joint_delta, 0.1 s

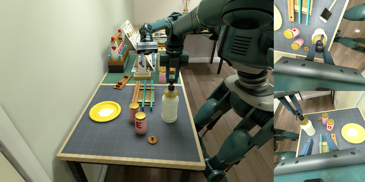R joints 71 72 -75 114 121 -55 -54, 420 -180 982, 11 75 -66, 99 -13 2, 44. L joints 117 12 -111 109 -69 69 162, 356 -3 975, 1 0 -100, -96 27 0, 26. Torso joints 379. Base. Camera 586 569 1316, -11 -83 -54, -99 16 -5

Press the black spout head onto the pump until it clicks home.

R501500501501500499501500 L498501501499503501498518 B500500500
